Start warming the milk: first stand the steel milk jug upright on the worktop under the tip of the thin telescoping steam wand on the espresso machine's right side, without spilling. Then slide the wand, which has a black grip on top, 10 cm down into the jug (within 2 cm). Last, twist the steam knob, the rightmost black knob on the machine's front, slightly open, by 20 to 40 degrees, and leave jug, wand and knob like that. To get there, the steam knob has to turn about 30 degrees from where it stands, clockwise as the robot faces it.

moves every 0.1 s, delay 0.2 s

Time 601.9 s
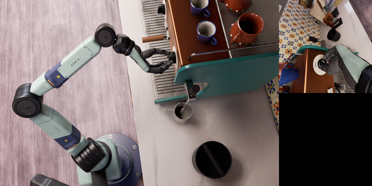C574 R524723349597512521512551415021t515529624i521565625m504565625r487566622l472567609e395736314

R462496494495498503500t500495500i500505500m500505500r500504500l500505500
R456494493492496505500i500503500
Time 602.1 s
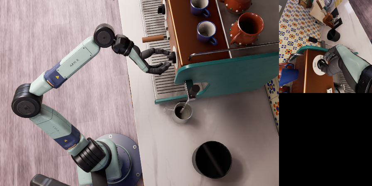C574 R523723349597512521512551415026t515527624i521567625m504567625r487568621l472570609e393738314

R455492493489495506500t500497500i500503500r500503500l500502500
R457491493488494506500
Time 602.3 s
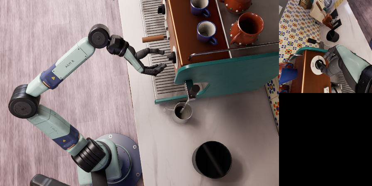C574 R519722348597513522513550414032t515524624i521570625m504570625r487571621l472573609e390740313

R462492494489495506500t500498500m500501500r500502500l500502500
R468493495490496505500i500501500
